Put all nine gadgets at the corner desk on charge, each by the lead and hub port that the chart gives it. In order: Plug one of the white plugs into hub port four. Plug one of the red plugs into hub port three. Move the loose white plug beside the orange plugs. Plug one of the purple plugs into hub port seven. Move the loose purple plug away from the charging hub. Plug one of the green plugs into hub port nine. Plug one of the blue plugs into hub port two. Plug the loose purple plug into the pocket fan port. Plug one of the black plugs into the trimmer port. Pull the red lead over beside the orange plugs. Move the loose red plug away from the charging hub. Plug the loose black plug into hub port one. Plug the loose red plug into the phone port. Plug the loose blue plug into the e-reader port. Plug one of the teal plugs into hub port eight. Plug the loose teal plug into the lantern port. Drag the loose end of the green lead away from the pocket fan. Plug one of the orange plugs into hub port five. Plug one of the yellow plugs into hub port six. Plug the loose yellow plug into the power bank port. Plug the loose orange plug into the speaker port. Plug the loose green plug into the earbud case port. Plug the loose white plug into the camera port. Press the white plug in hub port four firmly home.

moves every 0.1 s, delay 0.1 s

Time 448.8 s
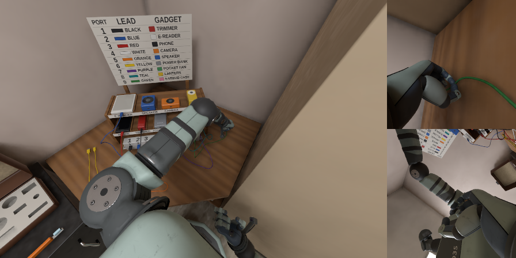C550 R528613264507401510413499548014t515521591i514558592m506536562r491534555e566642177 L553666388492596525405500467000t515468591i516457591m505463560r492466553e507571326 E540549

Lr500500498
Lm500500497r500500498
Lm500500497r500500498
Lr500500498
L499499498m500500498r500500498
L498495496m500500498r500499498
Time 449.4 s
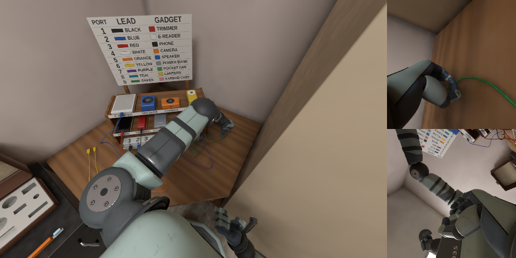C550 R528613264507401510413499548014t515521591i514558592m506536562r491534555e566642177 L553666388492596525405500467000t515468591i516457591m506463555r492466550e507571326 E540549

L498493491
L498492484499501500500t501491495i502508495m500499498
L497494476499502500500t500494497i501505497r500499499
L496496470499503500500t500495497
L496498468499503500500
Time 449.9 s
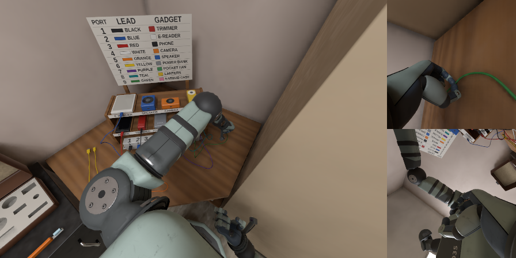C550 R528613264507401510413499548014t515521591i514558592m506536562r491534555e566642177 L551664380492597524405500469000t515468591i516457592m506462553r492465548e509565323 E540549

L496499470498503499500m500500501
L497499478i500505497
L498500489
hold
hold
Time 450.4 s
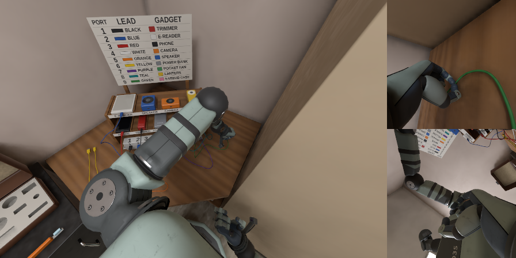C550 R528613264507401510412499548014t515521591i514558592m506536562r491534555e566642177 L550664369494597523404500472000t515468591i516457592m506462553r492464547e511558320 E540549

hold
L499499499
L499499497
L498499488500501500500
L497499477499502500500
L496498468499503500500
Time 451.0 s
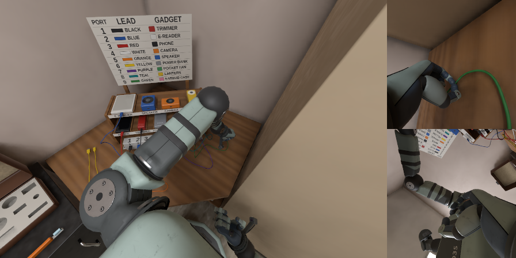C550 R528613264507401510413499548014t515521591i514558592m506536562r491534555e566642177 L550664366494597522404500473000t515468591i516457592m506462553r492464547e512558319 E540549

L496498463499503500500
L495499461498503500500
L495500461498503499500
L495500462498504499500e501491494
L495500462498504500500e499491496
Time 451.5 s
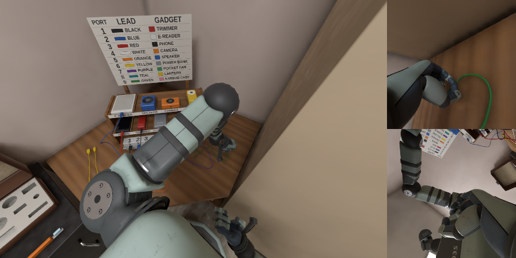C550 R528613264507401510412499548014t515521591i514558592m506536562r491534555e565642177 L548664347496598520402500479000t515468591i516457592m506462553r492464547e515552313 E540549

L495499465499503500500
L495500469499503500500e500495498
L496503476499502500500e495500506
L498506483
L498505491499501500500
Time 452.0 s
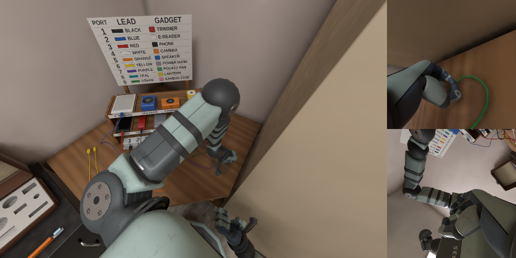C550 R528613264507401510413498548014t515521591i514558592m506536562r491534555e565642177 L546665331497598518401500484000t515468591i516457592m506462553r492464547e514548312 E540549

hold
hold
hold
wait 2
L499500501
hold
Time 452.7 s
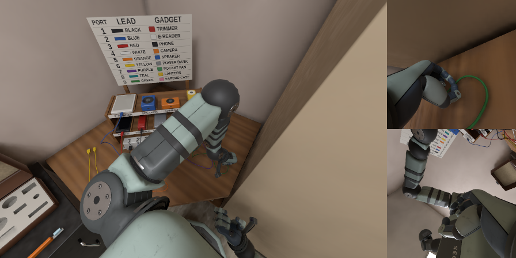C550 R528613264507401510413499548014t515521591i514558592m506536562r491534555e566642177 L546666330497598517401500484000t515468591i516457592m506462553r492464547e514549312 E540549

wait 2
L499500500t500496498i501503498m500501501r500500501
Lt500502499i500496499m500500502r500501503
Lt499508500i498488500m500501505r500502506
L499500499t499511501i498486500m500502507r500502506
Lm500501507r500501505
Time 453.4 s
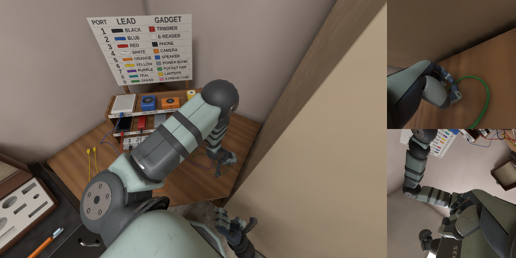C550 R528613264507401510413499548014t515521591i514558592m506536562r491534555e566642177 L546666330497598517401500484003t514472590i515450591m506463557r492466551e514549313 E540549

L499499499t500505500
L500496499
L500491500
L499482500
L499473499
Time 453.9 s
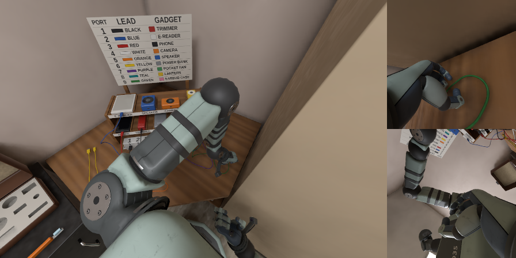C550 R528613264507401510413499548014t515521591i514558592m506536562r491534555e565642177 L546664330497598518401500484014t514479591i514442592m506463562r492467555e514548312 E540549

L499465499
L499463499
L499475499
hold
hold
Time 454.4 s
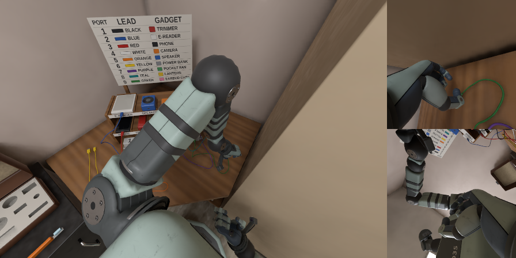C550 R528613264507401510412499548014t515521591i514558592m506536562r491534555e566642177 L546649330497598518401500484014t514479591i514442592m506463562r492467555e510534307 E540549

hold
R499499499 L499499500
R499494499e500495500 L499494499e500496501
R499486499e500487500 L499486499e500487501
R499479499e500480500 L500479500e500480501
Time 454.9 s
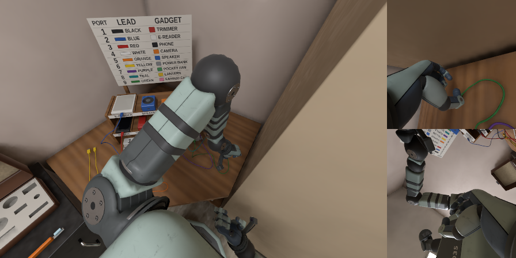C550 R528613264507401510412499548014t515521591i514558592m506536562r491534555e565643177 L546649330497598518401499484014t514479591i514442592m506463562r492467555e510535306 E540549

R499476499e500478500 L499476500e500477500
R499477500e500478500 L499477499e500478500
R499482500e500480501 L499482499e501482502
R499491499e500488502 L499490499e501491502
hold
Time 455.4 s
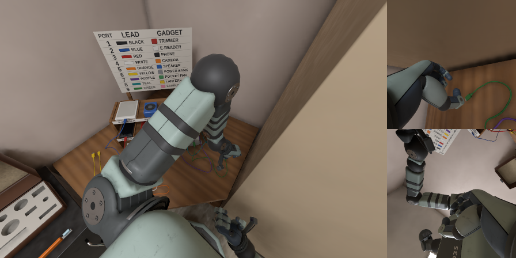C550 R528613264507401510413499548014t515521591i514558592m506536562r491534555e566643177 L546649330497598518401499484014t514479591i514442592m506463562r492467555e509535307 E540549

hold
L500499500
hold
hold
B498501505
B495503516
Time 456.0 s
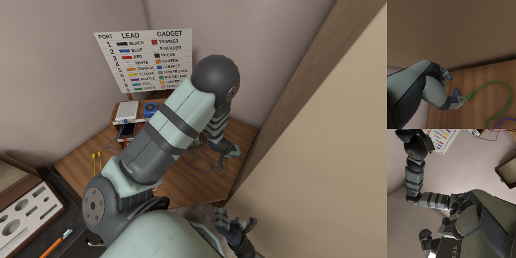C550 R528613264507401510413499548014t515521591i514558592m506536562r491534555e566642177 L546649330497598518401499484014t514479591i514442592m506463562r492467555e510534307 E540549

B490505531
B485508544
R496499500 B481510556
B478511565
B475511571
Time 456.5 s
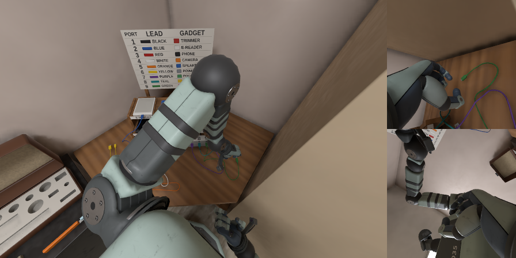C550 R527613264507401510412498548014t515521591i514558592m506536562r491534555e565642177 L545649330496598518401499484014t514479591i514442592m506463562r492467555e509534306 E540549

B474512575
B474513577
B474513576
B475512571
B478510565
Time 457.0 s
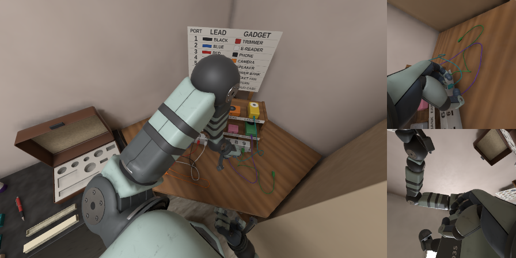C550 R528613264507401510412499548014t515521591i514558592m506536562r491534555e566642177 L546649330497598517401499484014t514479591i514442592m506463562r492467555e510534306 E540549

B481509556
B485507545
B489506532
B494503518
hold
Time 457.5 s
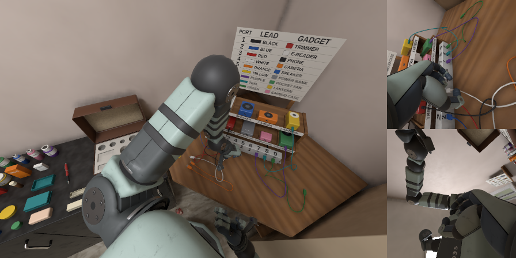C550 R528613264507401510413499548014t515521591i514558592m506536562r491534555e566643177 L546649330497598517401500485014t514479591i514442592m506463562r492467555e510534307 E540549

hold
hold
hold
hold
hold
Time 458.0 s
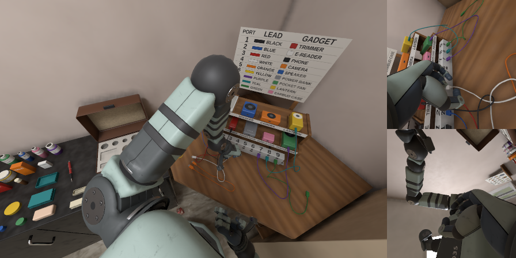C550 R528613264507401510413498548014t515521591i514558592m506536562r491534555e565642177 L545649330497598517401499484014t514479591i514442592m506463562r492467555e509534307 E540549

hold
hold
E498500
E483500
E454501
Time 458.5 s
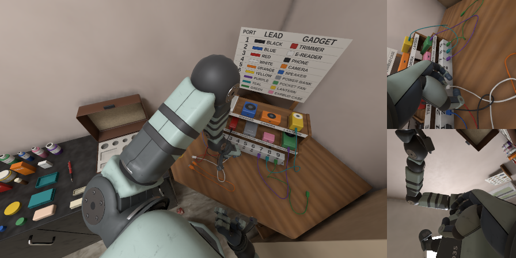C550 R528613264507401510412499548014t515521591i514558592m506536562r491534555e565642177 L546649330497598518401499484014t514479591i514442592m506463562r492467555e509534307 E540549

E422502
E400502
E398502
E418502
hold
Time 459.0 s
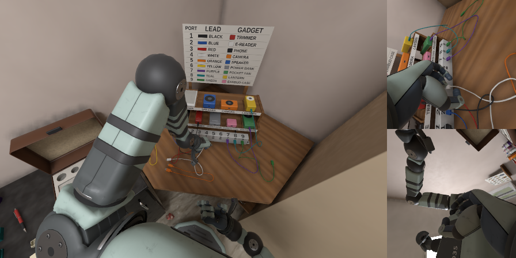C550 R513613272503401512401499513014t515521591i514558592m506536562r491534555e580642205 L506649340490598515414499449014t514479591i514442592m506463562r492467555e481534305 E519550

hold
hold
hold
hold
hold
hold
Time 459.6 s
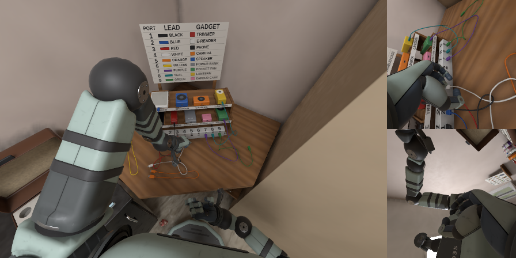C551 R506613273501401512400499496014t515521591i514558592m506536562r491534555e583642219 L487649339488598513424499436014t514479591i514442592m506463562r492467555e468534300 E509550

R507507484495497496500e518490490 L484495489502492502500
R515515469490494493500e536479482 L468492478505484504500
R521523460488493492500e540472480 L458495470506478506500e502490492
R522529460489494492500 L452503468506475508500e500501501
R519533465489494492500 L452513472505475509500e507516509
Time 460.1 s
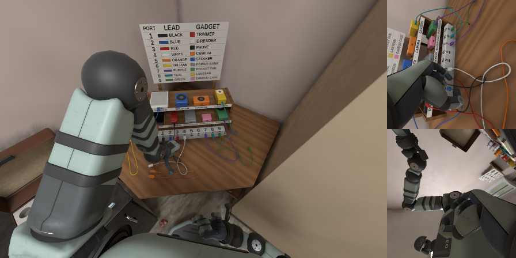C551 R512620262490404525401507488014t515521591i514558592m506536562r491534555e594635213 L473647331478596515442500419014t514479591i514442592m506463562r492467555e469531298 E509550

R516536470489494492500 L455520475504477509500e521535514
R511526480493496495500 L459526479504477510500e530553519
L462531480503477510500e527567520
R500502498 L467532482503480508500e511568520
R498499499500500500500 L473530485502487505500e494559517
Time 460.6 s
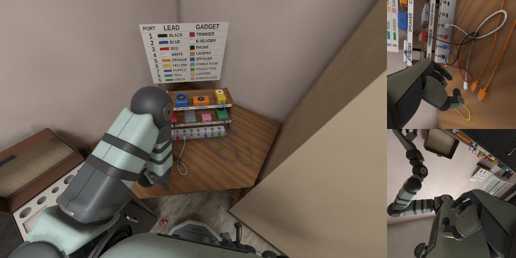C551 R517633252480409536403514480014t515521591i514558592m506536562r491534555e603627208 L450660318459591507480499402014t514479591i514442592m506463562r492467555e477550305 E509550

L481522489501493503500e488541512
L490510494
hold
L500500499
hold
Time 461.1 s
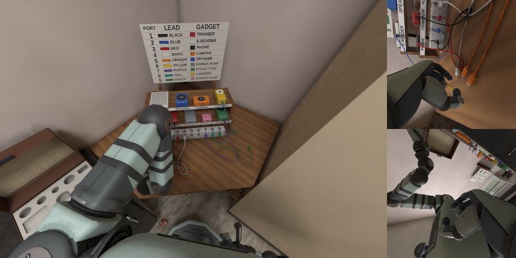C551 R518633251480409536403514480014t515521591i514558592m506536562r491534555e603627208 L444667314455589505489500401014t514479591i514442592m506463562r492467555e474567311 E509550

hold
hold
R498500500 L498500499
R498500500
hold
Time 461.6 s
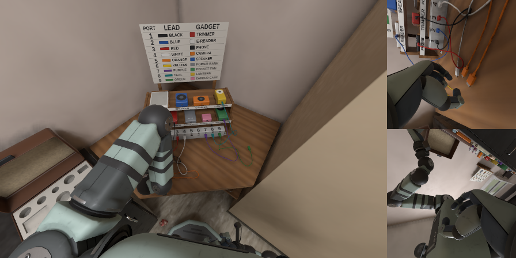C551 R517633252480409536403514480014t515521591i514558592m506536562r491534555e603627208 L444667314455589505489500401014t514479591i514442592m506463562r492467555e474567311 E509550

hold
L505512499
L509523500501501500500
R499500500 L508523500
L503517500
R499500499 L499511498
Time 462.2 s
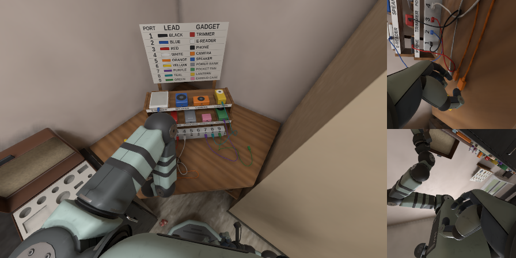C551 R517633252480409536403514480014t515521591i514558592m506536562r491534555e603627208 L447674314455589506488500401014t514479591i514442592m506463562r492467555e477575310 E509550

L498506497
L498502494
L499500492
L499500490
L498501490
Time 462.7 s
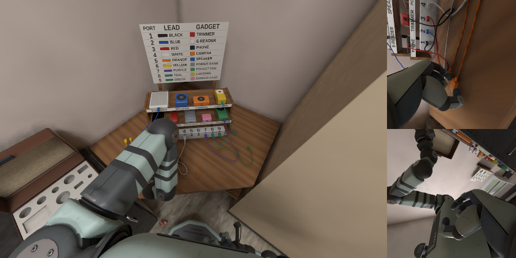C551 R517633252480409536403514480014t515521591i514558592m506536562r491534555e603627208 L447678312455589506488500401014t514479591i514442592m506463562r492467555e478580309 E509550

L498503493
L499504497t500498500i500502500
Lt500495500i500501500
hold
L499500499i500499500
